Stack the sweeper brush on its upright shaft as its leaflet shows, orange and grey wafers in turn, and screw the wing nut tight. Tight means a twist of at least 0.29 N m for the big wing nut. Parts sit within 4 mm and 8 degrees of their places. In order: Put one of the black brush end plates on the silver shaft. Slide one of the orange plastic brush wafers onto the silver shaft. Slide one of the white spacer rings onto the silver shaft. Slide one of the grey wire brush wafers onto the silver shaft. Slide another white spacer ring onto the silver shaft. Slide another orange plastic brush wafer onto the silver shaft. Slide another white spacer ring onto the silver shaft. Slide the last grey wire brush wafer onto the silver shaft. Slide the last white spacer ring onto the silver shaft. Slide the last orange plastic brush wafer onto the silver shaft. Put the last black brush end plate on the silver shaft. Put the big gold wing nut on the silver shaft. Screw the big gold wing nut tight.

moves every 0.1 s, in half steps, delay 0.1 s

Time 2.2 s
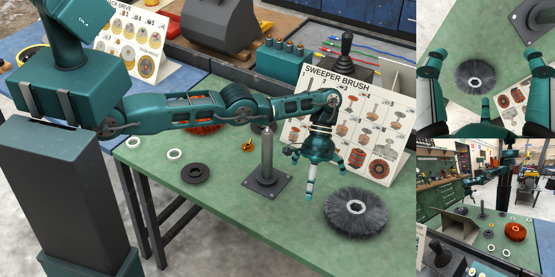C543 R562769492500600500536500593148t500416653i573542653m427542653e506697490

hold
B495500500
B484500500
B473500500
B473500500
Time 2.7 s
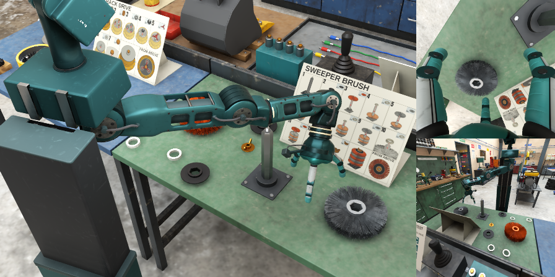C543 R561770490500600500536500593148t500416653i573542653m427542653e505697488

B484500500
hold
hold
hold
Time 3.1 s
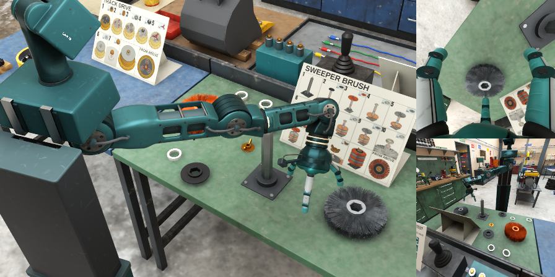C543 R558769482500600501536499593148t500416653i573542653m427542653e503697481

hold
hold
hold
hold
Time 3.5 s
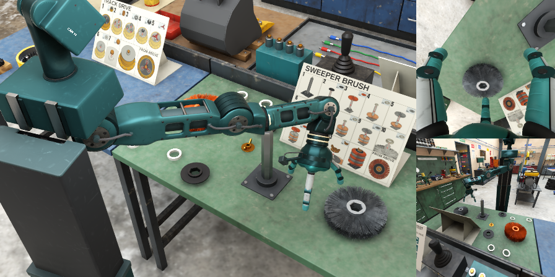C543 R558769483500600500536500593148t500416653i573542653m427542653e503697481

hold
R505494526496496495500t500502500i499499500m501499500e495510516
R507484546492492490500t500507500i494497500m506497500e484506535
R509470577490486482500t500512500i490494500m510494500e479494556
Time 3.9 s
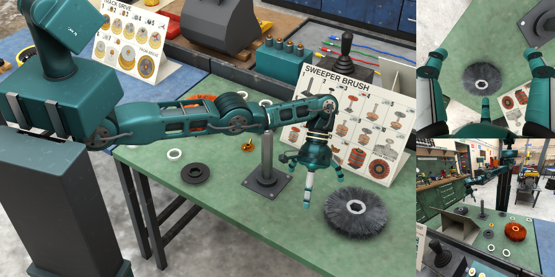C543 R559768486502600499534501594148t500417653i572542653m428542653e502698482

R510460604487480475500t500511500i490494500m510494500e474488572
R507456622485476469500t500508500i491495500m509495500e467484583
R503460628483472468500t500505500i491495500m509495500e454488583
R492464627481468468500t500505500i491495500m509495500e447498581
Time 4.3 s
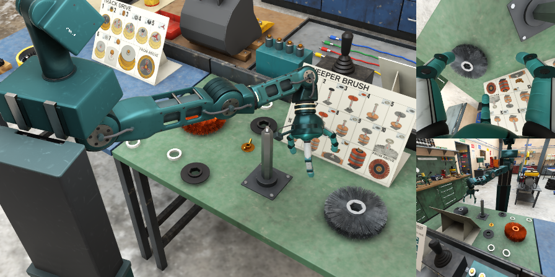C543 R561760508522597490520505598122t500430653i560534653m440534653e496696496

R480472621479466469500t500506500i491495500m509495500e442508579
R466484611475466470500t500507500i492495500m508495500e435520569
R448500602471464476500t500508500i496498500m504498500
R429516596465460478500t500508500i497498500m503498500e417566553
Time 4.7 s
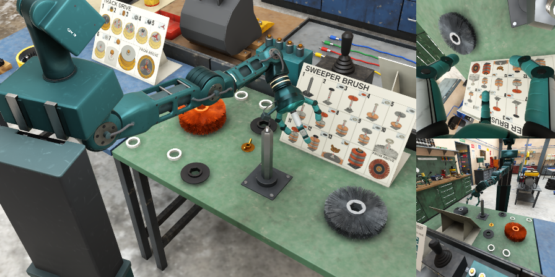C543 R557755533546587483497520598101t500438653i549528653m451529653e485697513

R414530588461458479500t500501500i495497500m505497500
R402540571460458482500t500511500i479488497m521488497
R398544555461460486500t500501500i500500499m500500499
R396550529465466489500t500502500i505503500m495503500
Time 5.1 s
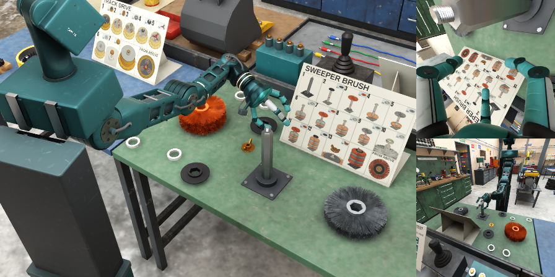C543 R538761551563574477473549583077t500447653i538522652m462522652e466713523

R394552506467472490500
R391558482469476496500
R389560466472478499500
R389558453475478502500
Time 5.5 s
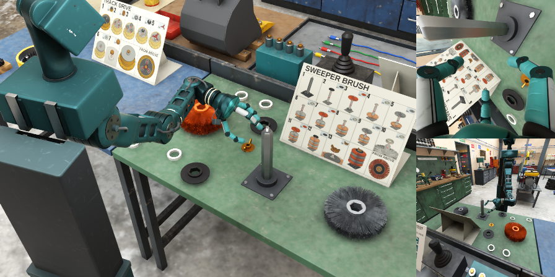C543 R515772551572565475461568562092t500446653i547527653m453527653e446735517

R389552447478476503500
R390550442484476508500
R392550442487474511500
R397550446490472514500
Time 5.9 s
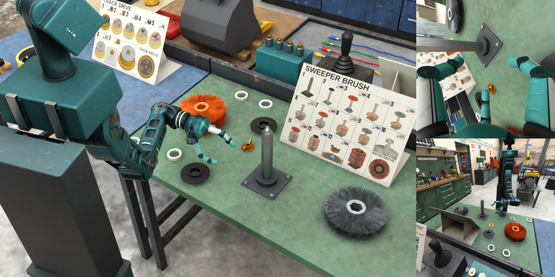C543 R491783540574564479448574544092t500446653i547527653m453527653e430754498

R404550454492470515500
R428544469496476514500
R454534484500482513500
R478518497
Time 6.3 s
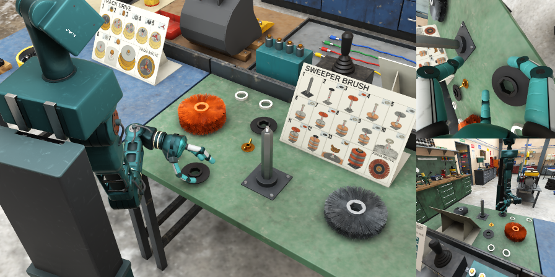C543 R473793532571570490434570529092t500446653i547527653m453527653e422763477

hold
hold
hold
Rt500489500i491495500m489506500
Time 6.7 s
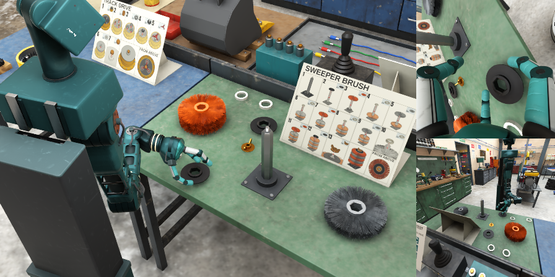C543 R471795532569572492432568527092t500446653i547527653m453527653e422763475

Rt500491501i484491500m488507500
Rt500492501i485491500m480512496
Rt500494502i488493500m480512495
Rt500493501m481511494
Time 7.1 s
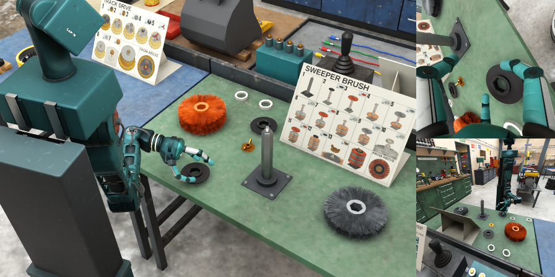C543 R471795532569572492432568528100t500436654i533519653m437536651e422763475

Rt500492500m487508495
Rt500491499m490506496
Rt500491499m492505497
Rt500492499m493504498
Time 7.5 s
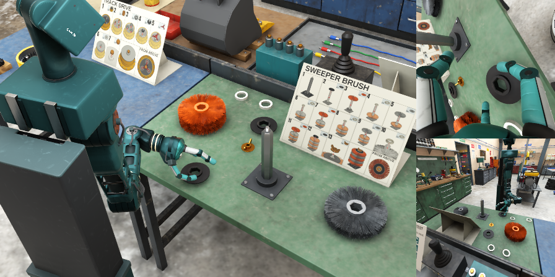C543 R471795532569572492432568528117t500425654i529517653m419547646e422763475

Rt500493499m494504497
Rt500493499m494504497
Rt500495499m494504497
R499502498
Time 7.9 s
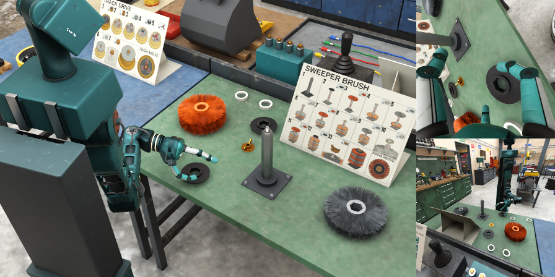C543 R471795532569572492432568528130t500415653i529516653m411551642e422763475

R498514494t500500499m498501499
R494528489t500501500
R495534491
R497534497t500501500
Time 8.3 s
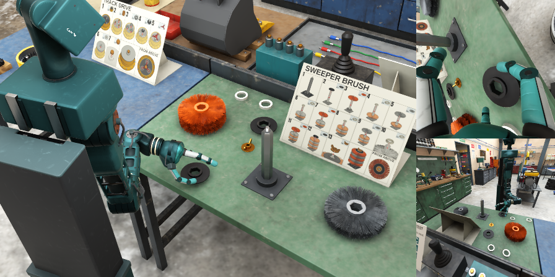C543 R471799530569572492432568528133t500415652i529516653m408553641e422763474

R500526500
R500518500
hold
hold
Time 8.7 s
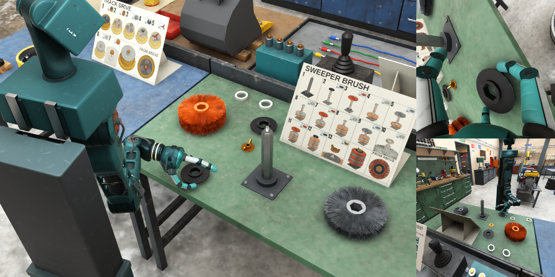C543 R471804530569572492432568528132t500416652i529516653m408553641e422763474

R500500500
hold
Rm505497503
Rm512493508
hold
Rm510494506
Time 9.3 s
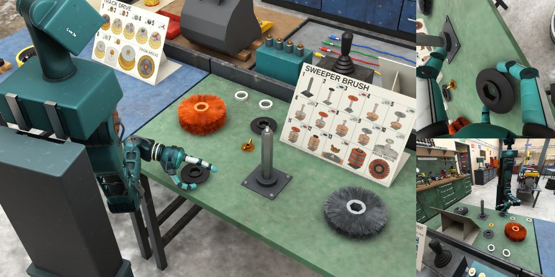C543 R471804530569572492432568528129t500416652i529516653m412551644e422763474

Rm510494506
Ri499499499m512493507
Ri497498498m513492508
Ri494497498m514492508
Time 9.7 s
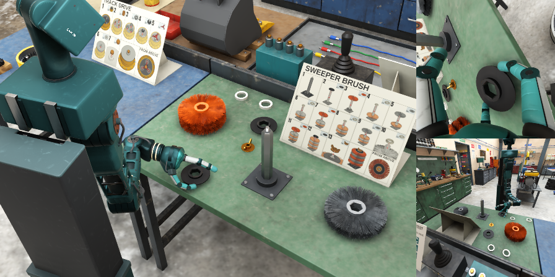C543 R470804530569572492432568528126t500416652i531518653m418547648e422763474

Ri492495497m514492507
Ri489493497m514492506
hold
hold
R500492500
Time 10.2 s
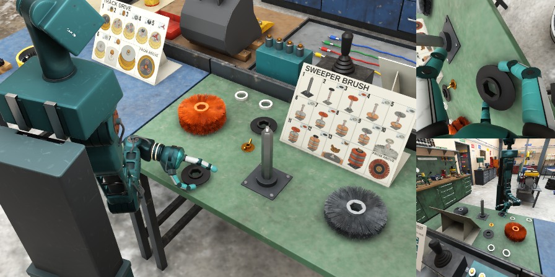C543 R470804530569572493432568528125t500416652i531518653m420546649e422763474

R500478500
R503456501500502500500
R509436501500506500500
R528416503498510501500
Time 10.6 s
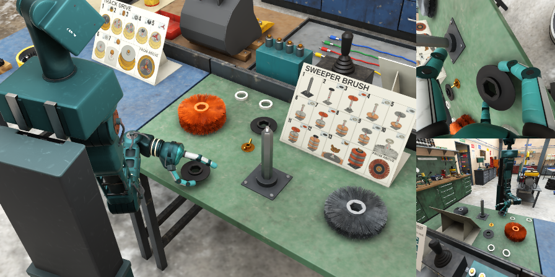C543 R471797530569572492432568528125t500416652i531518653m420546649e422763474

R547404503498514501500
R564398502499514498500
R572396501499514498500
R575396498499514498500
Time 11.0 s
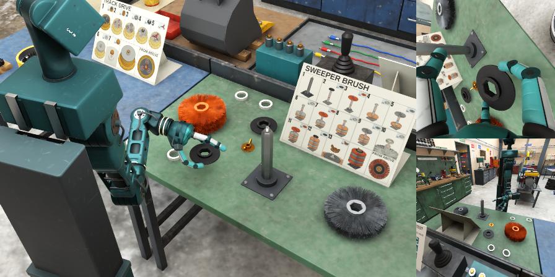C543 R482777530567572485435568534125t500416652i531518653m420546649e424762480

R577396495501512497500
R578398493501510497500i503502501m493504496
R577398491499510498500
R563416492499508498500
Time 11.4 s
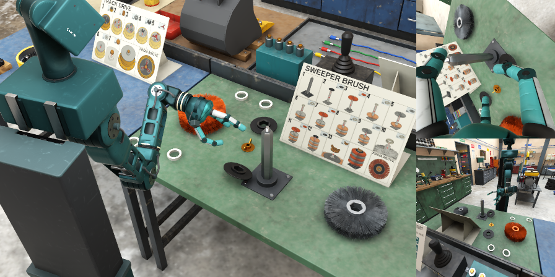C543 R498754529566572479438568540114t500416652i524514651m427542653e432757491

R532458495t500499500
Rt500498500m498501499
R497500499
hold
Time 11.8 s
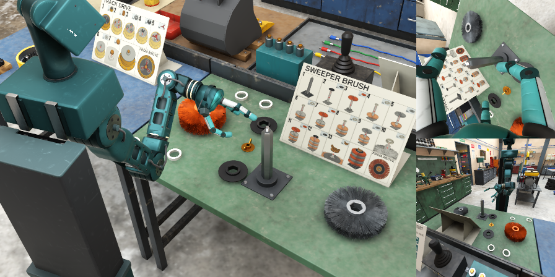C543 R505746528565572477439568541124t500414652i528516652m420546649e437754497

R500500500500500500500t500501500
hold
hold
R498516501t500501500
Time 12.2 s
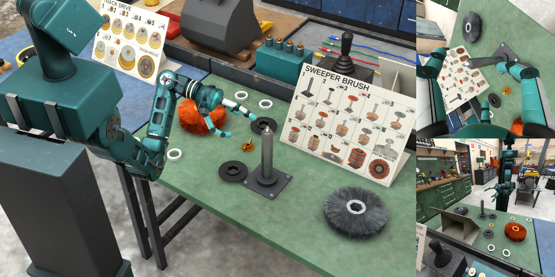C543 R504746528565572477440568541123t500415652i528516652m420546649e437754497

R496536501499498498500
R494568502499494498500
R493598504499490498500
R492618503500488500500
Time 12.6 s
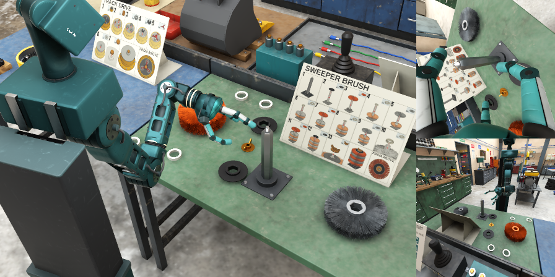C543 R504757528567571479439569539123t500416652i528516652m420546649e435756493

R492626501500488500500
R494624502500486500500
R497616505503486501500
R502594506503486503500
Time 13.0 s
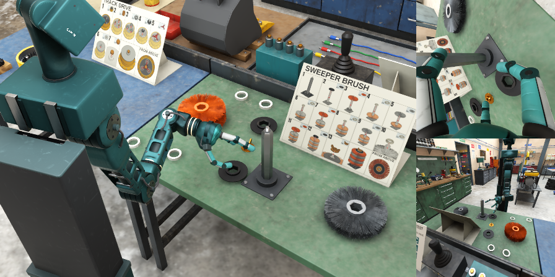C543 R502783529569571485436569533123t500416652i528516652m420546649e431761482

R506564506501490504500
R508534504501494502500
hold
hold
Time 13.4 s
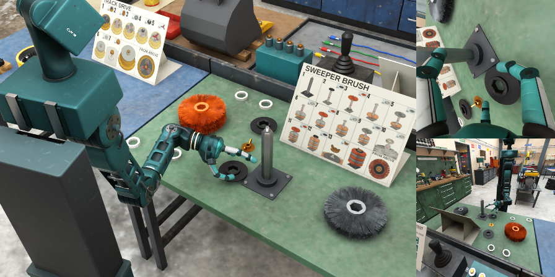C543 R504795530569572490433568530123t500416652i528516652m420546649e430762479

hold
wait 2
Rm491505494
Rm488507491
hold
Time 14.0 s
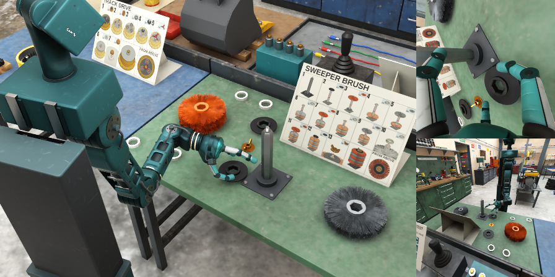C543 R504795530569572490433568530124t500416652i528516652m418547648e430762479

hold
hold
hold
hold
hold
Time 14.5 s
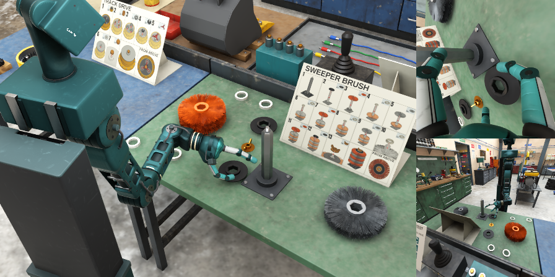C543 R504795530569572490433568530132t500416652i528516652m408553640e430762479

hold
R500514500
R500528500
R500534500
R501532502
